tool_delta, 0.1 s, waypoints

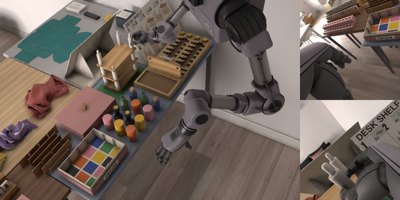R -212 1144 1466, -90 31 -30, -30 5 95, 9, tips 16 30 124, 22 63 125, 5 45 63, -12 43 55, -28 40 51. L -7 1055 671, 8 100 -5, 97 -7 23, 96, tips 15 12 123, 26 -105 124, 5 -106 125, -16 -106 122, -40 -102 103. Base. Camera 1377, -7 75 66, 100 9 0

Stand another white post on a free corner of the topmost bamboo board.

R494500502500500501491t504521492i498479491m500499501r500500500l500500500 L500500500501500499500t500500500 B500500500
